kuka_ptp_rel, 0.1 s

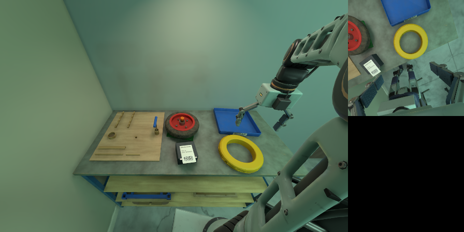R joints -34 4 -55 104 4 74 -22, 406 -126 1235, 0 0 -100, 0 -100 0, 138. Torso joints 448. Base. Camera 3 150 1593, 74 14 -65, 19 -98 0

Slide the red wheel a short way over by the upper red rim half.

PTP_REL {A1 0.03, A2 0.08, A3 -0.01, A4 -0.04, A5 0.06, A6 0.01, A7 -0.05}
SET_base({forward 6.9, left -11.9, turn_left 2.00})
